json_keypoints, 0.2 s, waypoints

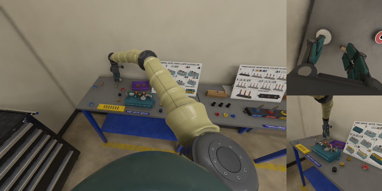R 1018 -341 52, -1 0 -100, -85 53 1, 59. Base. Head -35 45. Camera 114 -47 702, 58 -41 -71, -57 -82 0
{"arm": {"points": [1018.3, -341.9, 172.2, 1051.2, -362.6, 51.9, 984.2, -320.3, 52.4]}, "base": [0.0, 0.0, 0.000], "head": [-0.611, 0.786]}

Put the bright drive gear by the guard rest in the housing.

{"arm": {"points": [1022.7, -342.6, 167.1, 1054.8, -363.2, 46.6, 987.7, -321.0, 47.6]}, "base": [16.3, 0.0, 0.000]}
